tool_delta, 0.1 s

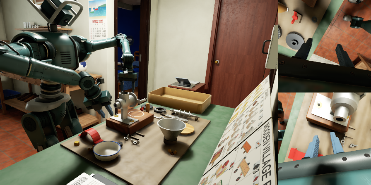R -139 332 805, 33 84 43, 94 -31 -12, 31. L -65 316 1154, 0 100 0, -95 0 30, 62. Base. Camera 450, 1 27 96, 100 -3 0

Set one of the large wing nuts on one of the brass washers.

R454530508503509528500 L500500500500500500501 B500500500
